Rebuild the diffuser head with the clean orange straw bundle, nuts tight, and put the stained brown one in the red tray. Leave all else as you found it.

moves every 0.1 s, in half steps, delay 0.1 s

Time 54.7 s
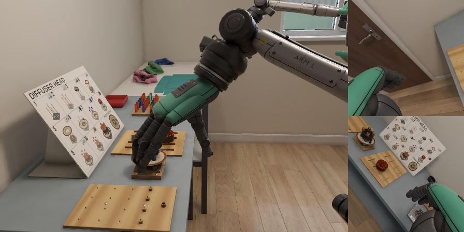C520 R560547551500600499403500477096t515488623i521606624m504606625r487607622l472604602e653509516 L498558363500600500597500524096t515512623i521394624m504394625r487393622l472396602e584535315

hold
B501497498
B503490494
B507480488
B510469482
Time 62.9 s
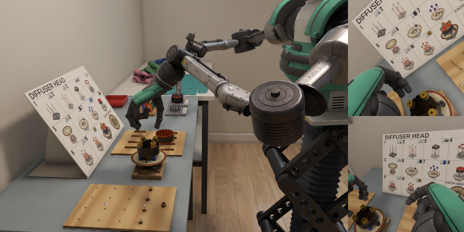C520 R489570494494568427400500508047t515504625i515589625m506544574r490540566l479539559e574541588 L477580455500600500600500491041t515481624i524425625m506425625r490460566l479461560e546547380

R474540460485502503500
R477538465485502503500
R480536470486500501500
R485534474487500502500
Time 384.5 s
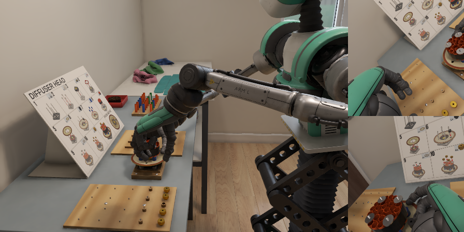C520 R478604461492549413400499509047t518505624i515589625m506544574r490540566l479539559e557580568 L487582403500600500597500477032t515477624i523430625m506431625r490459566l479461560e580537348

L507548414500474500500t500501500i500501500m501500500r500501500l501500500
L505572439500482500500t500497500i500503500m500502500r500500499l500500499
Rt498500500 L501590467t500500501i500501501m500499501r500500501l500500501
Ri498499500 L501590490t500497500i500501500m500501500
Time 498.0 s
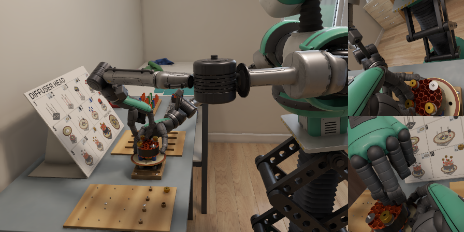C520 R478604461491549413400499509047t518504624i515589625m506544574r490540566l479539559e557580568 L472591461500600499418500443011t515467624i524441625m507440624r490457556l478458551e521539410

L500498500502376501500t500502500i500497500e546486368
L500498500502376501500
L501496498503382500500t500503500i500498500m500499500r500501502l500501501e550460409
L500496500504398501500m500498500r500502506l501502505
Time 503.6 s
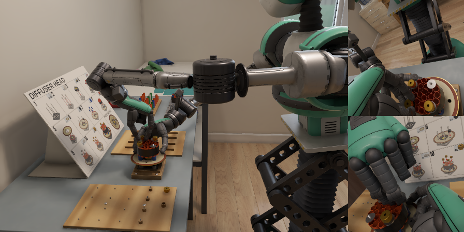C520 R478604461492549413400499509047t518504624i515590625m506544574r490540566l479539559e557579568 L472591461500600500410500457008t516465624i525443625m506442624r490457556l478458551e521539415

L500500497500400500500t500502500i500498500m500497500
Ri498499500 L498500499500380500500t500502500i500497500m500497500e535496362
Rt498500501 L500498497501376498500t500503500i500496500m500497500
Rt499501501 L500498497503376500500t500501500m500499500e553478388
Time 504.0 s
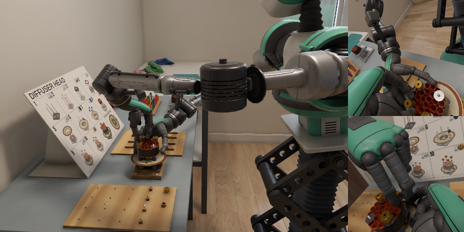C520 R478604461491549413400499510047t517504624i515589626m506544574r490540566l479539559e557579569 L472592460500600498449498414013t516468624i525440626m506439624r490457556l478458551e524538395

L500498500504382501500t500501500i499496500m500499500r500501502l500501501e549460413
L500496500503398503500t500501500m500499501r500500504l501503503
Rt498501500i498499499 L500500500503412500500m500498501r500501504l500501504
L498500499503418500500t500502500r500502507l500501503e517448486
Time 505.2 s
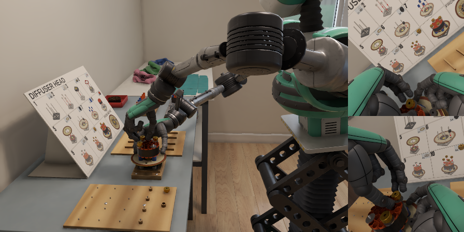C520 R478604461492549413400499509047t517505625i515590625m506544574r490540566l479539559e557580569 L473591460501600501600499494021t515471624i524435626m506436625r490460566l479461559e532516385

L500500503497374500500e461502608
Ri499498501 L500502503498374499500
Rt499500500 L500500503498374499500e475526602
L503502503498374499500
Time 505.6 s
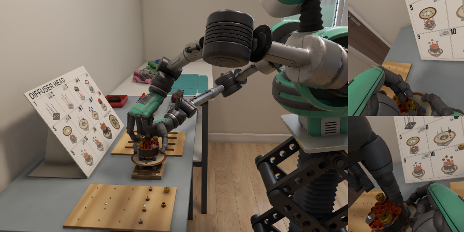C520 R478604461491549413400499509046t517505624i515589626m506544574r490540566l479539559e557579568 L472591460500600501560500580022t515472624i524435626m507435626r490460566l479461559e523518410

L504504501498374499500
Rt500500501 L506506500500374497500t500496501i500506500m499505500e491552579
L506504500501374498500e498542571
Ri498499499 L504502501501396498500t500496500i500506499m500506499e502528557
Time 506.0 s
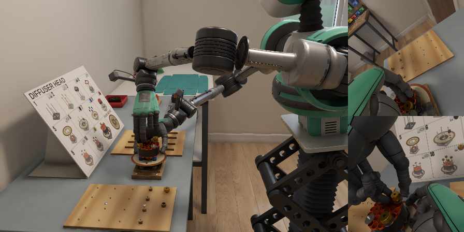C520 R478604461491549413400499509046t517505624i515588626m506544574r490540566l479539559e557579568 L473591460500600500475500597017t515470624i524438626m506438626r490460566l479461559e521527426

L502502501500444500500t500498499i500502499m500501499
Lt500495498i499502499m500502499
Rt499500499 Lt501490497i499503499m500503498r500500497l500500498
Lt501486496i499506499m500506498l501500497
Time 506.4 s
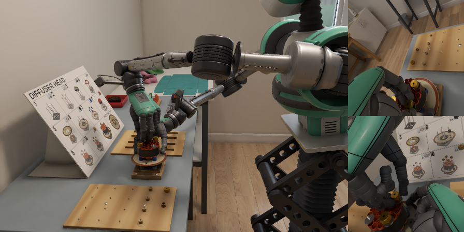C520 R478604461491549413400499509046t518505625i515588625m506544574r490540566l479539559e557579568 L473592461500600500442500582011t515467624i523442625m506441625r490460566l479461559e522529430

Ri498499500 L498498499501522498500i499505498r500500497
Ri498500500 L497496497501568498500t501487496i499505498r500500497l501499497
L500496497500608500500t501487496i499506498m499505498r500500497e501448449
L500496497500624500500l500500498
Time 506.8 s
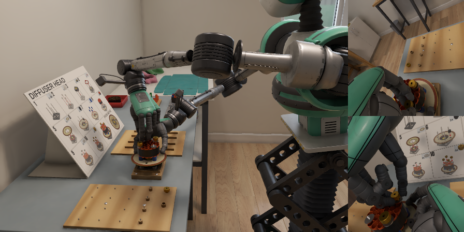C520 R478604461491549413400499509046t518505624i515588625m506544574r490540566l479539559e557579568 L473592461500600500470500595008t516466624i523443624m507443625r490460562l479460556e522524424

L500498497500624500500r500500497l500500498e511444428
L498498496500624500500
L498498496500624500500i499504498r500499497l500499498
Rt500500501 L498498496500624500500e528470398
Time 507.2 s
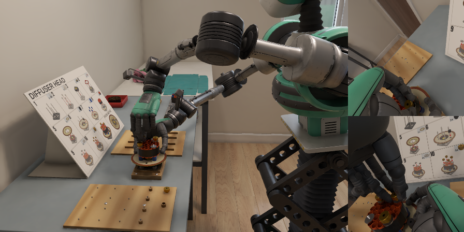C520 R478604461492549413400499509046t518505624i515589625m506544574r490540566l479539559e557579568 L473591461500600500556500583007t517466624i523444625m506444624r490460559l479460553e525514408

L498498496501624498500
L498498496501624498500t498487496r499499499l500499499e538494396
Rt499500500 L498498496501620498500
Ri497500500 L498498496502610501500
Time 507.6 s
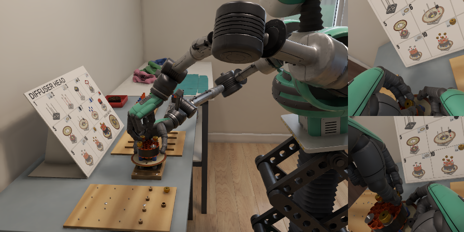C520 R478604461492549413400499509046t519505625i515589625m506544574r490540566l479539559e557579568 L473591460501600499600499509007t517465624i523442625m506444624r490459557l479459552e532513388

L497498497503602500500i499507498r500499499l500499499e529520438
Rt498500500 L497498497503590500500
Rt498500500 L494498498504580501500t497490497r500498499
Rt497500500 L494498498504572501500
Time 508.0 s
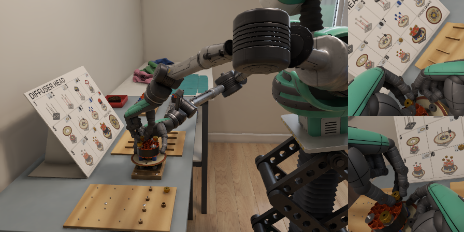C520 R478604461491549413400499509046t518505625i515588626m506544574r490540566l479539559e557580568 L473591460501600499582499442007t517464624i524442625m506442625r490458556l478458551e536517378

L494498500503574500500e496564483
Rt496499499 L494498500501578498500e489586491
L494498498501580498500
Ri499500499 L496500499501590498500
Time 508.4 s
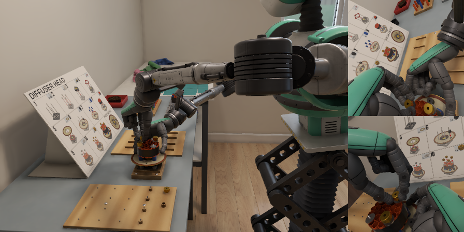C520 R478604461491549413400499509046t517505625i514589626m506544574r490540566l479539559e557579568 L473591460500600499546499411007t515465624i524443625m506442625r490457556l478458551e535527376

Rt496499500 L496500499501604498500
L497500500503616497500e453532586
Rt495499500 L496500502501620496500
L496500502500624497500
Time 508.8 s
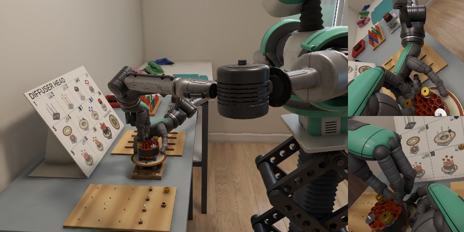C520 R478604461492549413400499509046t517505624i514589625m506544574r490540566l479539559e557579568 L473591460499600499476499403007t515464624i524442625m506442625r490457556l478458551e528537386

L497500503500626497500e465504651
Rt496498500i500499501 L500498503500600497500t499495498i499504499m500503499
L500498503500550497500t500499500i500501500m500501500
L500498500498490499500t500501500i500499500m500499500
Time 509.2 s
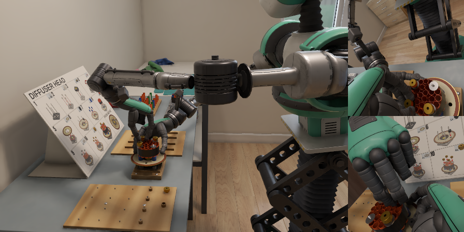C520 R478604461492549413400500509046t517505624i515589625m506544574r490540566l479539559e557580569 L472591461500600500410500456008t515465624i524442625m506442625r490457556l478458551e520538415

Rt497498500 L500500497498434499500t500501500i500498500m500498500
L500500497500398500500t500502500i500498500m500497500e524496379
L500500497500380500500t500502500i500497500m500497500
Ri498500500 L500498500502376501500t500504500i500495500m500496500r500501502l500501501e547484372
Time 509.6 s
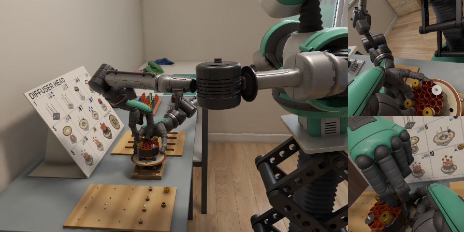C520 R478604461492549413400500510046t517505625i515589626m506544574r490540566l479539559e557579569 L472592460500600499441499419013t516467624i524440625m506439625r490457556l478458551e525538395

L500500500503376500500i499495500r500502506l501503503
L500498500503384500500i499497500r500502504l501502506e548462415
Ri498499499 L501498498503400500500r500503504l500501503
L501498498503412500500m501499500r500502504l500500502e527448468
